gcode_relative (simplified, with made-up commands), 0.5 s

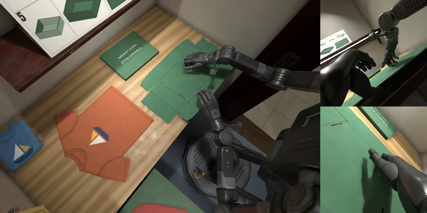R 538 -173 3, 4 0 -100, 98 22 4, 0, tips 64 96 79, 23 81 105, 4 87 111, -14 78 106, -31 69 91. L 389 -35 58, 71 -41 -57, -50 28 -82, 55, tips 14 -10 124, 21 -80 125, 4 -80 125, -12 -81 122, -28 -83 109. Base. Camera 369 413 857, 19 -31 -93, -77 -64 6

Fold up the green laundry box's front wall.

T1 G91 G1 X-0.2 Y0.0 Z1.3
T1 M100 (middle) 0.4 -2.9 -0.2
T2 G91 G1 X6.0 Y-0.2 Z8.1 A0.0 B0.0 C0.0 S40.1
T2 M100 (thumb) 0.8 -4.1 0.6
